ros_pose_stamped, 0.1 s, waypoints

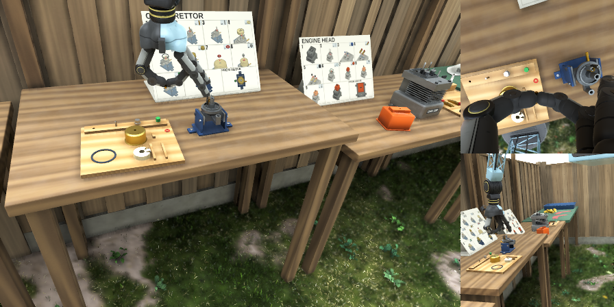R 768 -266 152, 13 -4 -99, -21 -98 1, 0, tips 0 -13 158, 30 110 169, 0 8 160, -30 106 171. Camera -36 -156 503, 76 -30 -58, -31 -95 9
pose: {position: {x: 0.7680, y: -0.2662, z: 0.1519}, orientation: {x: 0.992, y: -0.106, z: 0.065, w: 0.015}}
gripper: {position: 0.0000}
thumb: {thumb_x: 0.0000, thumb_y: -0.0128, thumb_z: 0.1578}
index: {index_x: 0.0303, index_y: 0.1096, index_z: 0.1692}
middle: {middle_x: 0.0000, middle_y: 0.0084, middle_z: 0.1602}
ring: {ring_x: -0.0303, ring_y: 0.1057, ring_z: 0.1714}

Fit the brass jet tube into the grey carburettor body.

pose: {position: {x: 0.7659, y: -0.3074, z: 0.1697}, orientation: {x: 0.951, y: -0.180, z: 0.246, w: 0.060}}
thumb: {thumb_x: 0.0000, thumb_y: -0.0104, thumb_z: 0.1565}
index: {index_x: 0.0303, index_y: 0.1127, index_z: 0.1666}
middle: {middle_x: 0.0000, middle_y: 0.0042, middle_z: 0.1570}
ring: {ring_x: -0.0303, ring_y: 0.1053, ring_z: 0.1716}
